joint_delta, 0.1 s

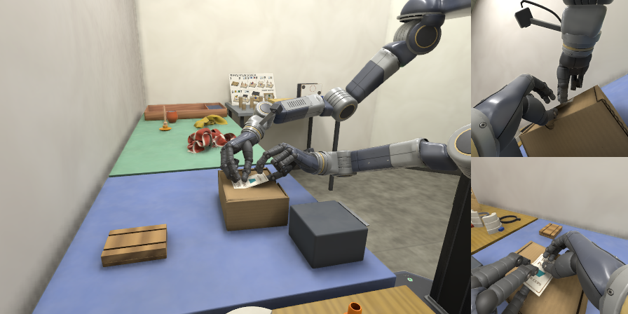R joints 13 49 -39 41 81 -40 -20, 691 -29 92, 3 65 -76, 95 22 23, 6, tips 16 37 124, 24 58 125, 7 58 125, -10 40 66, -21 39 59. L joints -4 39 -78 51 -65 -73 118, 633 -21 101, 87 10 -48, -48 -8 -87, 18, tips 15 -28 124, 23 -61 126, 6 -61 125, -9 -41 65, -22 -39 59. Torso joints 580. Base. Camera 832 635 374, -18 -93 -32, -98 19 -1

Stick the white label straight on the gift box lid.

R498499499495499500498502t499499500i500500500m500501501r500500500l500500500 L507494497514497496493499t500499500i500500500m500500500r500501501l500500500 B500500500
